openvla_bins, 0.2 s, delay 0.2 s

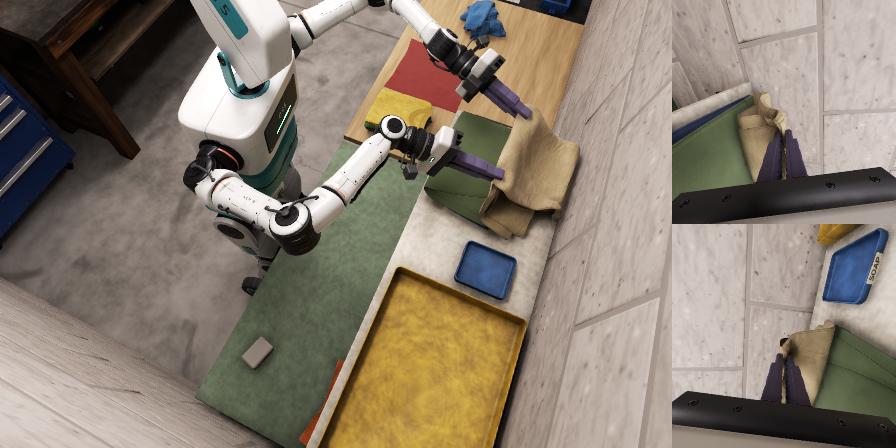R 358 -109 943, 93 35 9, -21 32 92, 6. L 452 -263 1015, 73 68 -7, 21 -32 -92, 7. Base. Camera 1298, -1 -44 -90

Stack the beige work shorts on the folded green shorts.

128 128 128 128 128 128 9 128 128 128 128 128 128 12 128 128 128
